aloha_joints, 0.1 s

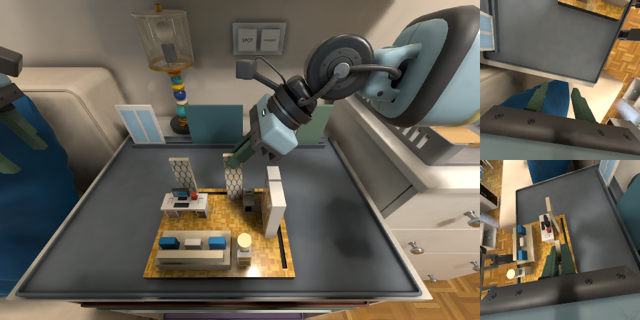R joints 141 33 -95 109 -61 52 -18, 460 12 156, -2 63 -77, 100 0 -3, 7. L joints -25 112 85 112 -70 108 -43, 431 358 197, 1 0 -100, -100 0 -1, 45. Torso joints 319. Base. Head 0 45. Camera 223 0 392, 71 0 -71, 0 -100 0
[-0.442, 1.960, 1.480, 1.946, -1.213, 1.879, -0.756, 0.41, 2.458, 0.581, -1.658, 1.911, -1.065, 0.913, -0.319, 0.06, 0.319, 0.000, 0.000, 0.000, 0.000, 0.787]

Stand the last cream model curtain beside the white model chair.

[-0.443, 1.960, 1.480, 1.945, -1.214, 1.879, -0.757, 0.41, 2.458, 0.601, -1.669, 1.957, -1.108, 0.873, -0.301, 0.04, 0.319, 0.000, 0.000, 0.000, 0.000, 0.786]
